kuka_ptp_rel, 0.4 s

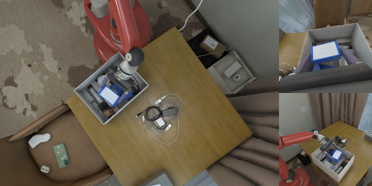R joints 26 -8 6 103 134 -60 70, 423 -272 121, 21 -75 -63, -96 -27 -1, 94. Torso joints 185. Camera 549 -211 1050, -6 5 -100, 57 82 1

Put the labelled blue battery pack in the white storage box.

PTP_REL {A1 0.93, A2 1.79, A3 -1.39, A4 4.12, A5 -2.00, A6 5.76, A7 2.98}
GRIP(84.5)
